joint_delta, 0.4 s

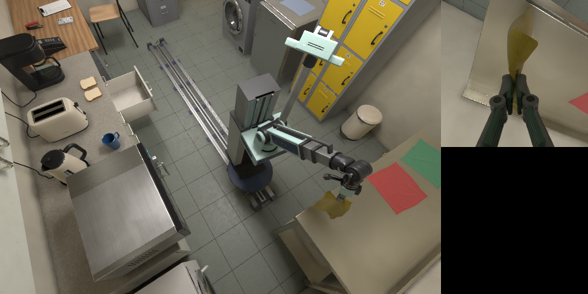R joints -6 128 48 69 -2 -112 -31, 563 50 1154, 28 0 -96, -57 81 -16, 3. Torso joints 525. Base. Camera 549 -576 2154, -41 19 -89, 40 92 1

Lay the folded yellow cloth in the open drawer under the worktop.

R501500500500500500500502 B457495413
